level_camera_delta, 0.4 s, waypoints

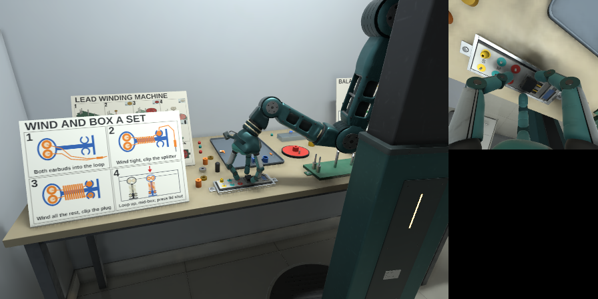R 76 430 769, 0 100 0, 96 0 28, 46, tips 0 -29 152, 28 16 152, -28 16 152. Base. Camera 468, 0 40 92, 100 -1 0

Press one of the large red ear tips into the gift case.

R499486501500500500483t500505500i489494500m511494500 B500500500
